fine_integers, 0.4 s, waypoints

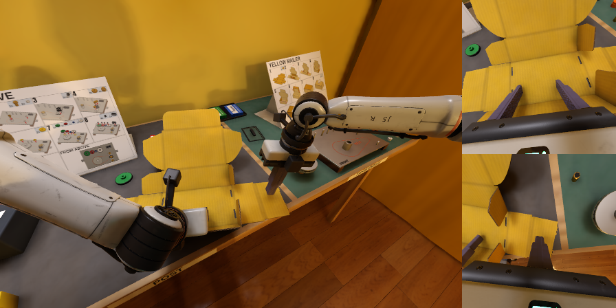R 452 -186 38, 3 16 -99, -2 -99 -16, 0. L 420 61 19, 58 -3 -81, -5 -100 0, 90. Base. Camera 151 -14 455, 75 -13 -65, -17 -99 0
45239,-18630,3826,-29809,387,-464,0,41967,6120,1923,29752,-742,9596,9004,0,0,0

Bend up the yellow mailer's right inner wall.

45727,-24170,2666,-31384,399,-830,31,41911,6145,350,29901,-746,9130,9008,-1,-4,4
